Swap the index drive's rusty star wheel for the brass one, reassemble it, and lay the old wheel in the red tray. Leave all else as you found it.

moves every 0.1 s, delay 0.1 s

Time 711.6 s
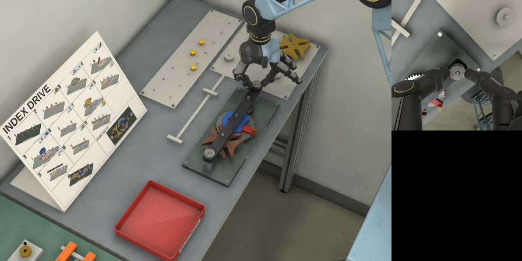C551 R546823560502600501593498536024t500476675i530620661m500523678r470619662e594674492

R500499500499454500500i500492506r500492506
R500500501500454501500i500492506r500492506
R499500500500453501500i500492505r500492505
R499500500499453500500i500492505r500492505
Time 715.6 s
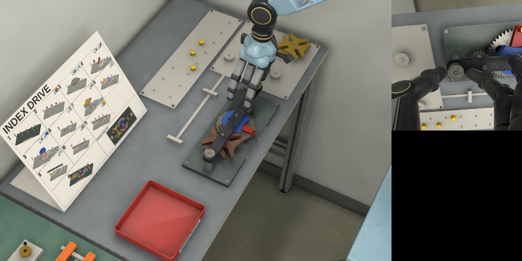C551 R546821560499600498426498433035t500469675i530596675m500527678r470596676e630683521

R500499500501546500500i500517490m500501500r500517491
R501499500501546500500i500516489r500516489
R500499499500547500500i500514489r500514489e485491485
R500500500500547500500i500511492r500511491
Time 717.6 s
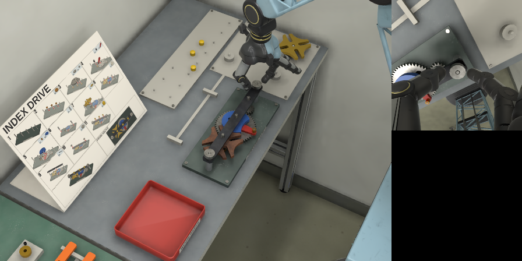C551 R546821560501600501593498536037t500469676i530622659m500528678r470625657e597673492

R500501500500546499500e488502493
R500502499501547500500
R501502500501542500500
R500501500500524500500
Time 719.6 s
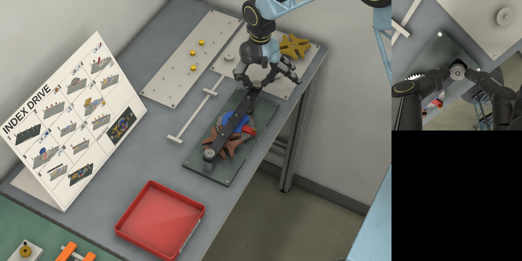C551 R546823560502600501593498536023t500477675i530616664m500523677r470617663e596674492

R499499500499454500500i500492506r500492506
R499500500499454500500i500492505r500492505
R500500501499454501500i500496502r500492505e517500512
R499499500500454501500i500498501r500492505
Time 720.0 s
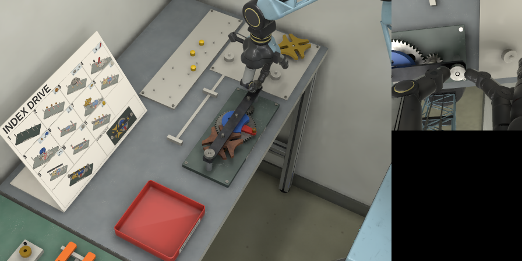C551 R546823559502600502554498584023t500477675i530607671m500523678r470608669e600673495

R499500500500453501500i500495503r500492505
R499500500499453500500i500493504r500493504
R499500500499454500500e518503515
R499500500499454500500
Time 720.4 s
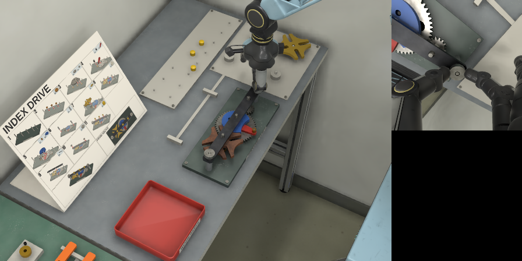C551 R546823560500600502486498599023t500477675i530602673m500523678r470600674e606674500

R499500500499453501500i500497501r500498501
R498500500499453501500
R498500499499454500500
R498500499499454500500i500497501r500499500e517506516
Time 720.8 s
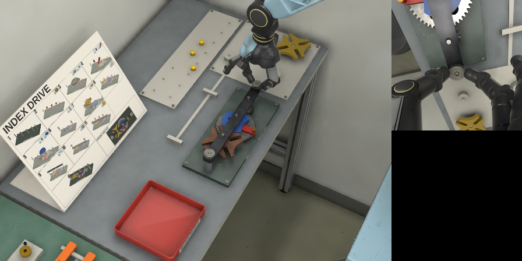C551 R546822560499600501419498559023t500476676i530598675m500522677r470598675e616676507

R499500499499453500500
R499500499499453500500i500497501r500499500
R499500498499454500500r500498501
R499500499499454501500e519510518
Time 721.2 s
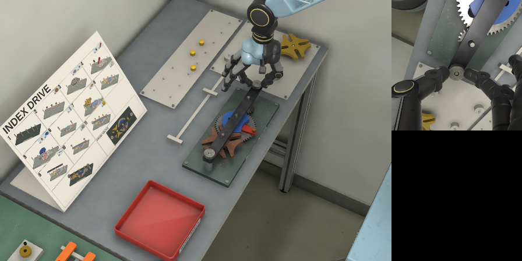C551 R546822560499600500400499500023t500475676i530595676m500522677r470597676e621678512

R499501499499453501500
R499500499499453500500
R499500498500454500500e518514518
R499501498500454500500
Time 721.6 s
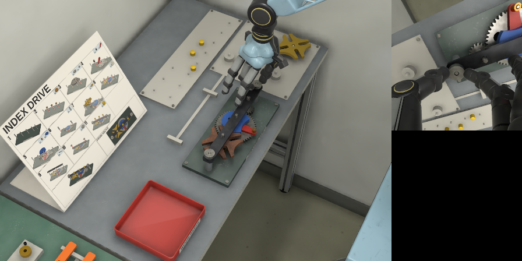C551 R546822560499600499431498428023t500475676i530594676m500521677r470595676e631684522

R500501499499453500500
R500501499499453500500
R500500499499454500500
R500501499499454500500e516519519
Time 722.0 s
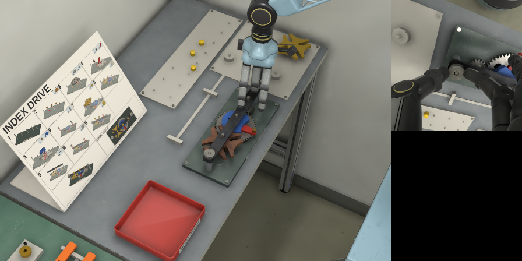C551 R546822560500600498495498400023t500475676i530594676m500522677r470595676e638690529

R500501499499456500500
R500500499500471500500
hold
R500501499500499500500
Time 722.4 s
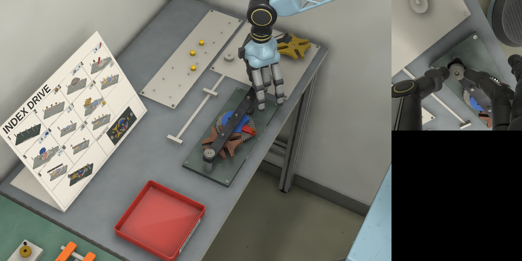C551 R546822560501600499538499407023t500476676i530594676m500522677r470595676e642695534

hold
Rt500508498m500490497
R500499500500502500500t500503499m500496499
R500499500500505500500t500499500m500501500
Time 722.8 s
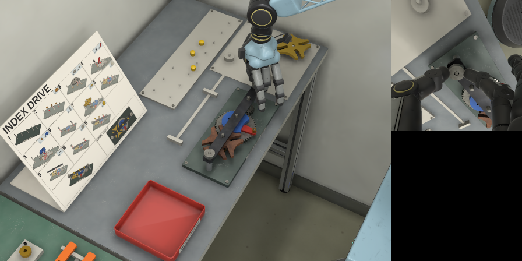C551 R546822560500600499537499407024t500475676i530594676m500522678r470595676e642695534

R500498500500511500500
R500498499500518500500t500499500
R500498500500530500500t500499500m500501500e493490491
R500498500500541500500t500497500m500503500
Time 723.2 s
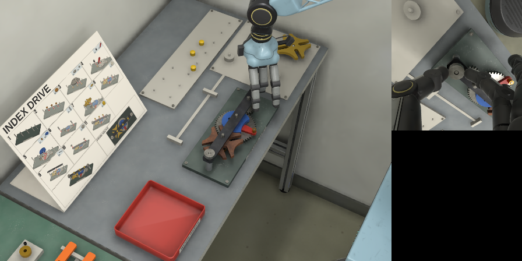C551 R546822560500600498516498401027t500474676i530594676m500523678r470595676e640693532

R500498500500546500500t500496500m500504500
R500499499500547500500t500496500
R500499500500547500500t500498500i500504498r500504498
R501500500501547499500i500515492m500501500r500516491e485487483
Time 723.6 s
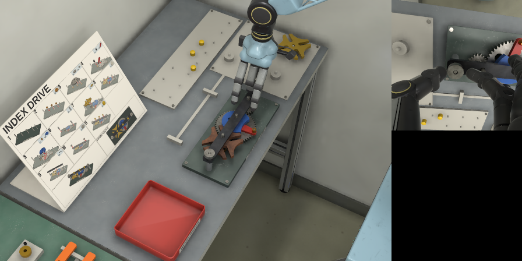C551 R545821560498600498441498419034t500470676i530595676m500527678r470596676e633685523

R501499500501547499500i500517491r500522487
R500499500500546500500i500516490m500501500r500521486
R500499500500546500500i500514490r500514489
R500500500501547500500i500512491r500508493
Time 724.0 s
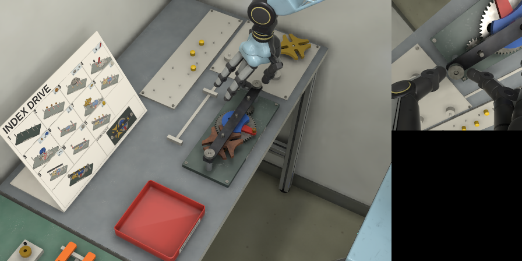C551 R546821560498600499405498469035t500470676i530613666m500528678r470618663e627681517

R500499499501547500500r500505496
R500499499500546500500i500505496
R500500500500546500500r500501499e485493487
R500500500501547500500i500502498
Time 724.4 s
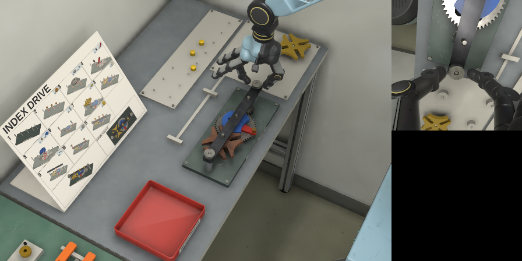C551 R546821560498600500408498540036t500470676i530623658m500528678r470625657e619676510

R500499499501547500500r500500499
R499499499500547500500r500504496
R500500500500546499500r500505496
R500500500500546499500e486498489
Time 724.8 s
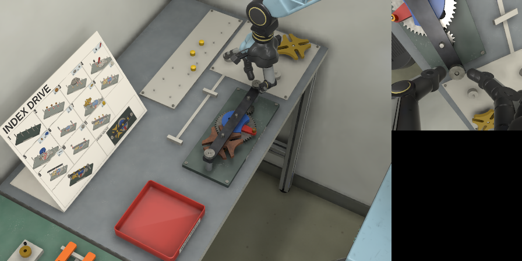C551 R546821560499600501458498591036t500470676i530624657m500528678r470621660e612674503

R499500499501547500500
R500500500501547500500r500501499
R500500500501546500500
R500500500500546499500
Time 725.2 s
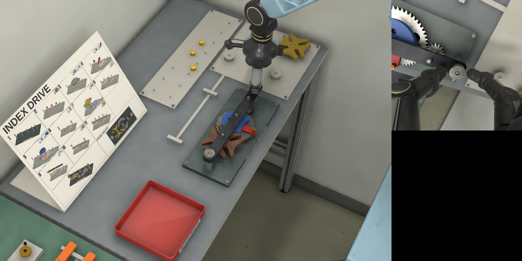C551 R546821560500600502536498593036t500470676i530624657m500528678r470625657e604673497

R500499500500547499500
R499500500501547500500e487500492
R499500500501546500500
R500500501500546500500
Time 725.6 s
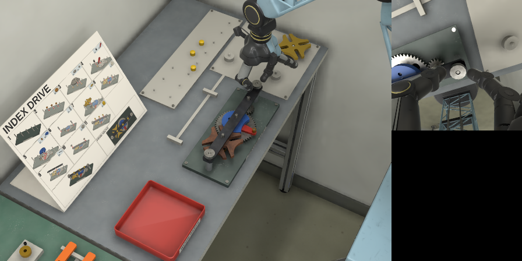C551 R546821560501600501589498546036t500470676i530624657m500528678r470625657e598673493

R500500500500547499500
R500500500500547499500
R500501500501546500500
R500502500501543500500e489502493
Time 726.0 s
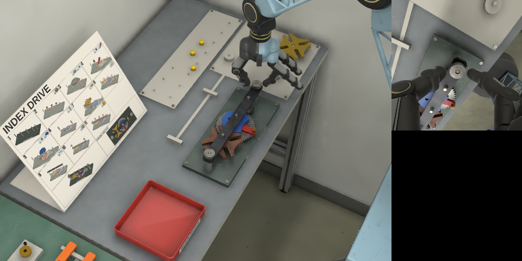C551 R546821560502600500597498476036t500470676i530624657m500528678r470625657e591674489

R500501499500527499500
hold
hold
hold
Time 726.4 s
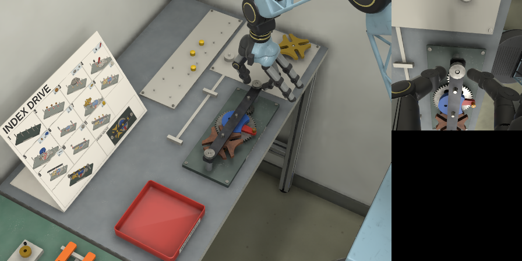C551 R546822559502600499588498453036t500470676i530624657m500528678r470625657e589674488

R501501501t500504500m500497500
R500502500t500505500m500496500
R500502500t500505500m500496500
Rt500505500m500496500
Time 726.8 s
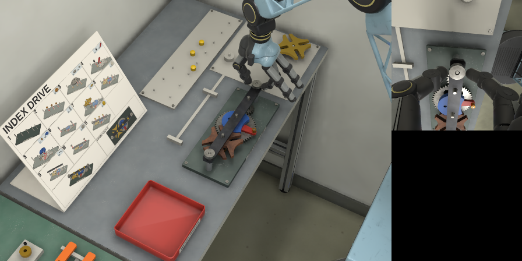C551 R546822560502600499589498454028t500474676i530624657m500525678r470625657e589674488

Rt500505500m500496500
R500500500500497500500t500505500m500501500
R500500500500480501500t500503499i500499501m500496499r500498501
R501500500500461501500t500506497i500495504m500489496r500495505
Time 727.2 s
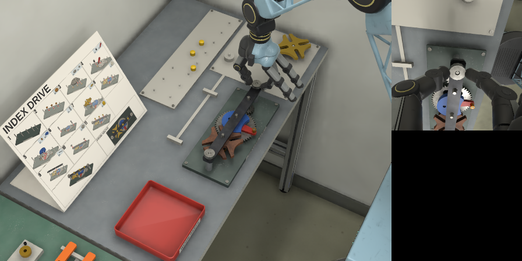C551 R545822560502600499591498459025t500476676i530624657m500525678r470625657e589674488

R501500499500453500500t500508496i500493506m500484494r500493506
R500500500500452500500i500492506m500485495r500492506
R500499500500453500500t500510497i500492506r500492506e516499511
R500499500499454500500t500509497i500492506r500492506
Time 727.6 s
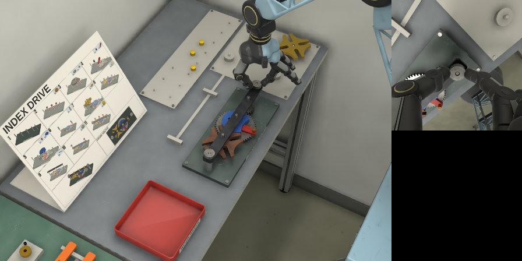C551 R546823560502600501596498528023t500477675i530617663m500523677r470616664e594674491

R500499500499454500500i500492505r500492505
R499499500500453501500i500492505r500492505
R499499500500453501500i500492505r500492505
R499500500499454500500i500492505r500492505
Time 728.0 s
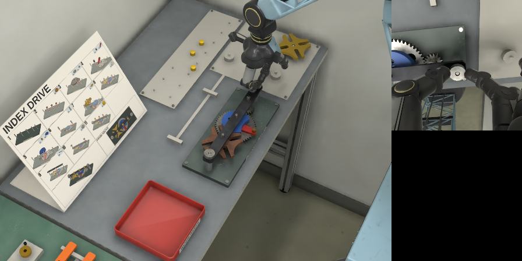C551 R546822559501600502554498584023t500477675i530607669m500523678r470607670e601673496

R499500501499454500500i500492504r500492505e517502513
R499499500499454501500i500492504r500493503
R499500500499454501500i500493503r500496502
R499500500499453500500
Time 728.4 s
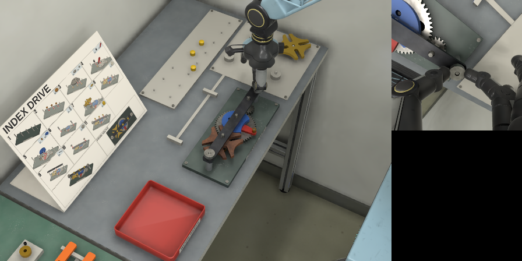C551 R546822560500600502486498599023t500477675i530598674m500523677r470598675e608674500

R499500500500453500500r500497501e518503515
R499500500499454501500
R499500499499454501500
R498500499499453500500
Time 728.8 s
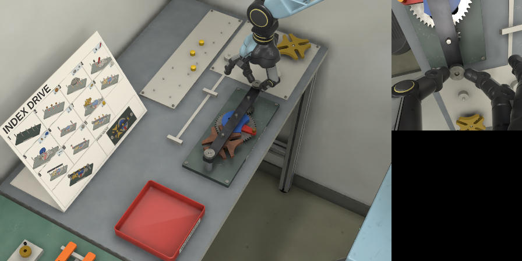C551 R546822560498600501425498566023t500476675i530595676m500522677r470594676e615675507

R498500499499453500500
R499500499499454500500
R499500499499454500500e519510517
R499500499499453500500
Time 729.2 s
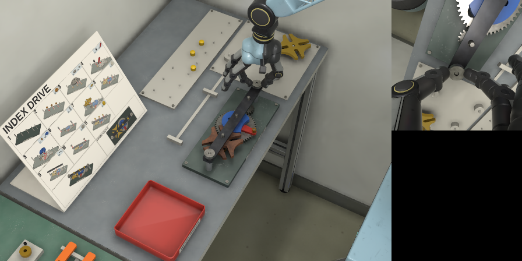C551 R546822560498600500400498500023t500476676i530595676m500522677r470594676e622678513

R499500499499453500500
R499500498500454500500
R500501498499454500500e518514519
R500500499499453500500
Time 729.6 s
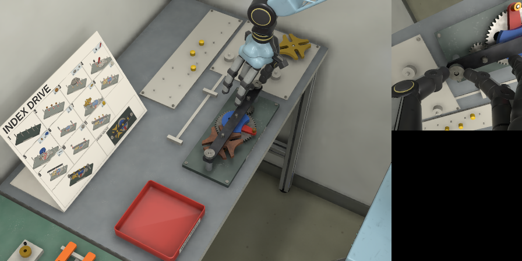C551 R546822560499600499431498428023t500475676i530595676m500521677r470594676e631684522

R500501499499453500500
R500501499499454500500e516517519
R500500499499454500500
R500501499499453500500
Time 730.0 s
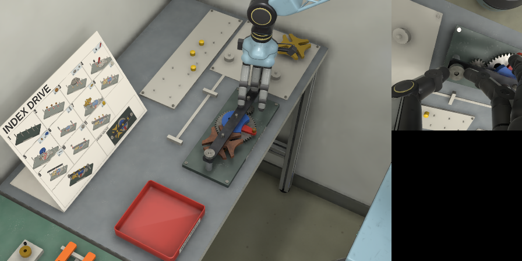C551 R546822560500600498486498401023t500476676i530595676m500522677r470594676e637689528

R500501499500456500500e514518517
R500500499500472500500
R500500499500490500500
hold
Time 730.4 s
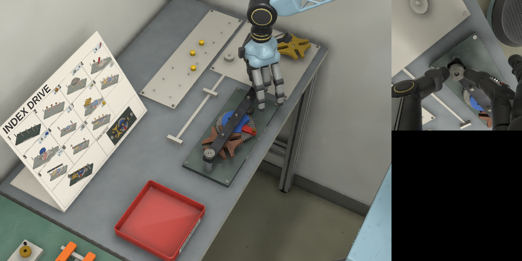C551 R546822560501600498537498407023t500476676i530595676m500522677r470594676e642696535

hold
R500500500500502500500t500508498m500490497
R500498500500505500500t500503499m500496499
R500498500500512500500t500499500m500501500
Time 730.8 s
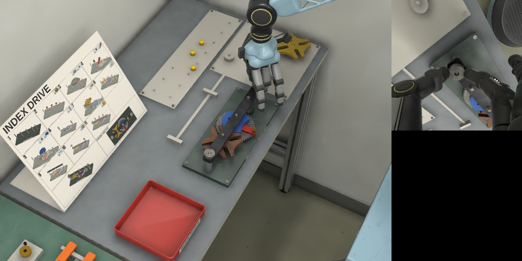C551 R546822560501600498536498407023t500476676i530595676m500522678r470594676e642696534

R500498500500519500500
R500497499500531500500t500499500
R501497500500542500500t500499500m500501500
R500498500500546500500t500497500i500502499m500502500r500502499e487484483
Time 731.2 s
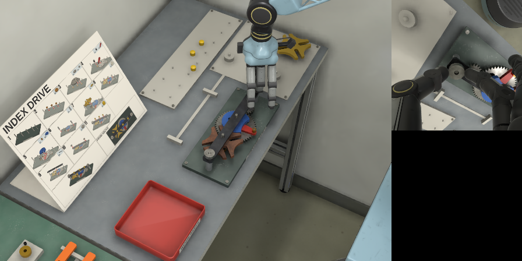C551 R546821560500600498499498400027t500474676i530595676m500524678r470594676e640692531

R500499500501547500500t500496500m500504500
R501500499501547500500t500496499
R500499499500547500500t500498500i500511494r500512494e485486484
R500499500500547500500i500519490r500520489
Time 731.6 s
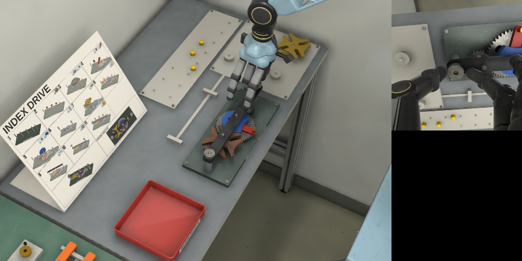C551 R546821559498600499426498432035t500470676i530598674m500528678r470598675e631683521

R500500501500547500500i500517490r500520488
R500500499500547500500i500516489r500516489
R500499500501546500500i500511491m500501500r500510492e484490484
R500499500501546499500i500509493r500507494
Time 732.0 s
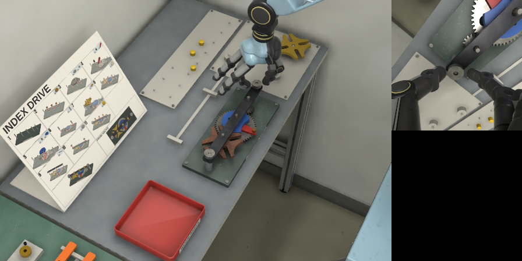C551 R546821560498600500401498489035t500470676i530618662m500528678r470620662e625679515

R500500499500547500500
R500499499500547500500r500504496
R501499500501546500500
R500500500501546499500e485495486
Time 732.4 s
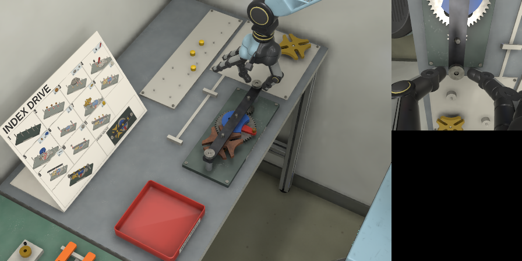C551 R546821560498600501418498557036t500470676i530625657m500529678r470622660e618675508

R499500499500547500500r500504496
R500500500500547500500
R500499500501547500500
R499499500501546499500
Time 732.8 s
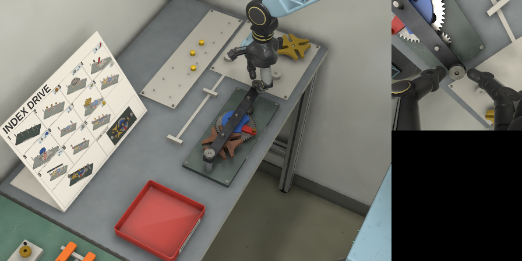C551 R546821560499600502485498599036t500470676i530625657m500529678r470621660e609673501

R500500500500546499500
R500500500500547500500e487499491
R500500500501547500500
R500500500501546500500
